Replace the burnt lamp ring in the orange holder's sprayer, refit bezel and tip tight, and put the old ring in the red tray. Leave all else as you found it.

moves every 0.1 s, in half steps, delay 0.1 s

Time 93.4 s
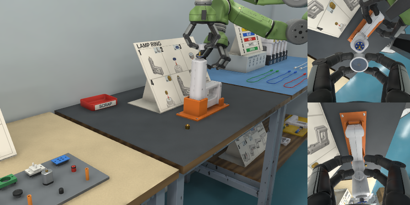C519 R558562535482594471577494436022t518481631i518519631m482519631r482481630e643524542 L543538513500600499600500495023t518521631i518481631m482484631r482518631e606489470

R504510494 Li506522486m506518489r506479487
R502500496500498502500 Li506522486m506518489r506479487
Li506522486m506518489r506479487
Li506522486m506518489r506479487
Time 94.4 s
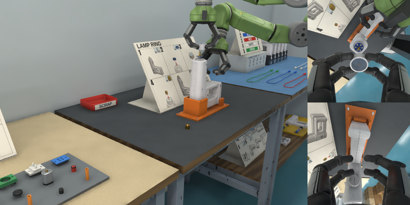C519 R559566534480593468585500448022t518481631i518519631m482519631r482481630e645526542 L544538513500600500600500495023t518521631i518481631m482484631r482518631e607490470

L502498498i506522486m506518489r506479487
L502498502i506522486m506518489r506479487
L501506518i506522486m506518489r506479487
L500514532i506522486m506518489r506479487
L502514528i506522486m506518489r506479487
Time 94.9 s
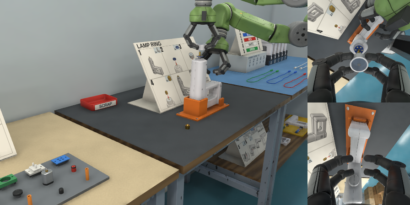C519 R559565534480593468585500448022t518481631i518519631m482519631r482481630e645526542 L544539516500600500600500495023t518521631i518481631m482484631r482518631e606489471

L501512518i506522486m506518489r506479487
L503514508i506522486m506518489r506479487
R502498498 L504516500i506522486m506518489r506479487
L502516496i506522486m506518489r506479487
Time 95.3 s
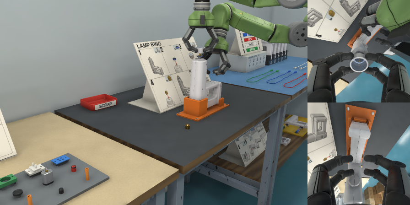C519 R559565534480593468585500448022t518481631i518519631m482519631r482481630e645526542 L544542520500600500600500495023t518521631i518481631m482484631r482518631e605490474

L502516496i506522486m506518489r506479487
L502518498i506522486m506518489r506479487
L502518498i506522486m506518489r506479487
L502516498i506522486m506518488r506479487
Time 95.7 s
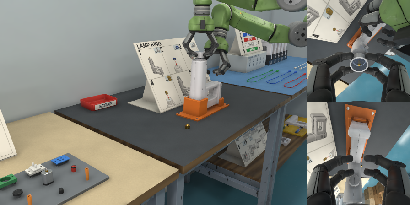C519 R559565534480593468585500448022t518481631i518519631m482519631r482481630e645526542 L544546519500600500600500495023t518521631i518481631m482484631r482518631e605492474

L502514498i506522486m506518488r506479487
L502508498i506522486m506518488r506479487
Li506522486m506518489r506479487
Li506522486m506518489r506479487
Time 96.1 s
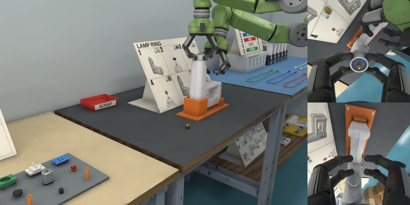C519 R559565534480593468585500448022t518481631i518519631m482519631r482481630e645526542 L544548519500600500600500495023t518521631i518481631m482484631r482518631e605494473

Li506522486m506518489r506479487
L502502500i506522486m506518489r506479487
L502498500i506522486m506518489r506479487
L502494498i506522486m506518489r506479487
L502492498i506522486m506518489r506479487
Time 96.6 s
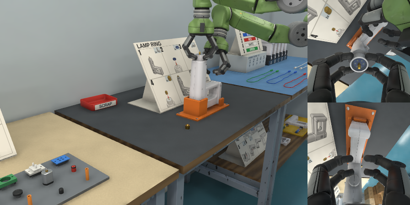C519 R558565534480593468585500448022t518481631i518519631m482519631r482481630e645526542 L544548519500600500600500495023t518521631i518481631m482484631r482518631e605494474

L502488500i506522486m506518489r506479487
L504488500i506522486m506518489r506479487
Li506522486m506518489r506479487
Li506522486m506518489r506479487
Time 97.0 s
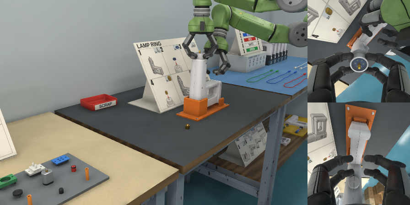C519 R558565534480593468585500448022t518481631i518519631m482519631r482481630e645526542 L544547519500600500600500495023t518521631i518481631m482484631r482518631e605493474

Li506522486m506518489r506479487
Li506522486m506518489r506479487
R502500498t500504500i500497500m500497500r500503500 Lt500487492i506521487m506517490r506481489
R502506498500504500500t500506500i500495500m500495500r500505500 L502498498t500489493i505519489m506514492r506483490
R502514500500508500500t500506499i500495500m500495500 L502500498t500490494i505517490m505513493r505485492
R502516500500510500500t500504499i500495500m500495500r500505500 L502502498t500491494i505516491m505511494r505486492
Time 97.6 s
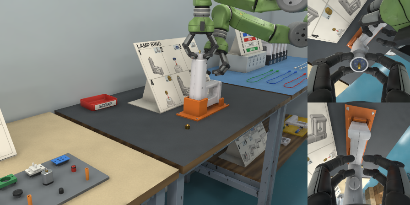C519 R558566534480593469584500446015t518485631i518516631m482516631r482484631e645526542 L544547519500600500600500495023t518521631i518481631m482484631r482518631e605493474

R500516500500510500500t500503500i500495500m500495500r500505500 L502504498t500491495i505515492m505510494r505487493
R500516498500508500500i500495500m500495500r500505500 Lt500492495i505514492m504510494r505487493
R500518500500508500500t500503500i500495500m500495500r500505500 Li504514493m504509495r504488494
R500518500500510502500t500504500i500495500m500495500r500505500 Li504513493m504509495r504488494
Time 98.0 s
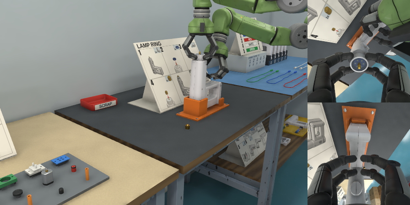C519 R558571534478593470580499440006t518489631i518511631m482511631r482490631e647527541 L544548519500600500600500495023t518521631i518481631m482484631r482518631e605493474

R500516500500510502500t500504500i500494500m500495500r500505500 Li504513493m504509495r504488494
R502516500500510500500t500504500m500495500r500504500 Li504513493m504509495r504489494
R502516500500508500500t500500499i500499499m500499499r500501499 Li504513493m504508495r504489494
R502510498t500503498i500495497m500495497r500505497 Lt500493495i504513493m504508495r504489494
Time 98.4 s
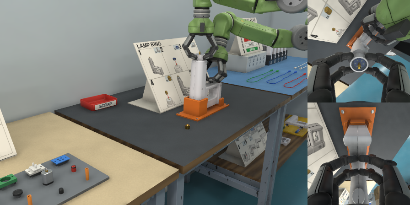C519 R558574535476593471576500435000t518493631i518506631m482506632r482493631e648529541 L544548519500600500600500495023t518521631i518481631m482484631r482518631e605493473

R502508498500502500500t500505497i500492495m500491495r500509495 Li504513493m504508495r504489494
Rt500507496i500489494m500488493r500512493 Li504513493m504508495r504489494
Rt500506497 Lt500493496i504513494m504508496r504489495
Lt500495497i503510495m503506497r503492496
Lt500498499i501503499m501502499r501497499
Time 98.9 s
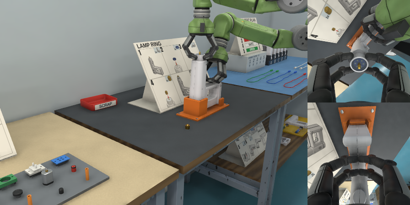C519 R557575535475593472575500433000t518494629i518505629m482506631r482494630e648529541 L544548519500600500600500495023t519521631i518481631m482484631r482518631e605494473

Lt500501500i500499500m500499500r500501500
Lt500502500m500498500
Lt500503500i500498500m500498500r500503500
R504504500 Lt500503500i500497500m500497500r500503500
Lt500505500i500494500m500493500r500506500
Lt500506500i500493499m500489499r500508499
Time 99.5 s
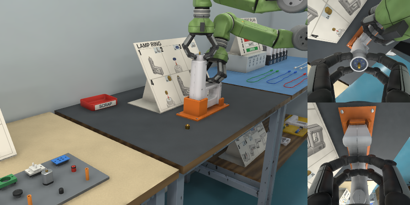C519 R557575535475593472575500433000t518494629i518505629m482506631r482494630e648529541 L544548519500600500600500495029t519524631i518479631m482481631r482521631e605493474

Lt500504500m500492499
hold
L502496498r500502500
L502484498
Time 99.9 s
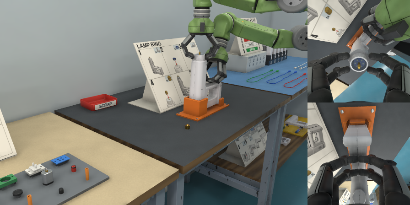C519 R557575535475593472575500433000t518494629i518505629m482506631r482494630e648529541 L544548519500600500600500495040t519529631i518473630m482472631r482528630e605493474

L502472498
L502466496
L497468488
L490476463
